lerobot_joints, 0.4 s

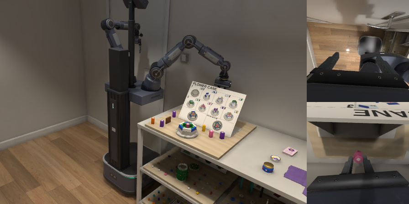R joints 51 27 -20 74 2 62 105, 261 -672 201, 0 1 -100, -11 99 1, 29. L joints 19 -19 21 112 -14 86 2, 270 266 400, 0 0 -100, 0 -100 0, 110. Torso joints 581. Base. Camera -1333 -1413 776, 70 62 -36, 67 -74 4
{"right_j1.pos": 50.7, "right_j2.pos": 27.5, "right_j3.pos": -20.4, "right_j4.pos": 73.6, "right_j5.pos": 1.9, "right_j6.pos": 62.1, "right_j7.pos": 105.4, "right_grip.pos": 26, "left_j1.pos": 18.8, "left_j2.pos": -18.8, "left_j3.pos": 20.9, "left_j4.pos": 112.0, "left_j5.pos": -13.6, "left_j6.pos": 85.9, "left_j7.pos": 2.0, "left_grip.pos": 100, "t1.pos": 581.1, "forward.pos": 0.0, "left.pos": 0.0, "turn_left.pos": 0.0}

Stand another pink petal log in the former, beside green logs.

{"right_j1.pos": 46.3, "right_j2.pos": 15.9, "right_j3.pos": -22.4, "right_j4.pos": 71.3, "right_j5.pos": -2.3, "right_j6.pos": 78.0, "right_j7.pos": 108.7, "right_grip.pos": 22, "left_j1.pos": 18.8, "left_j2.pos": -18.8, "left_j3.pos": 20.9, "left_j4.pos": 112.1, "left_j5.pos": -13.6, "left_j6.pos": 85.8, "left_j7.pos": 2.0, "left_grip.pos": 100, "t1.pos": 581.4, "forward.pos": 0.2, "left.pos": 0.0, "turn_left.pos": 0.0}
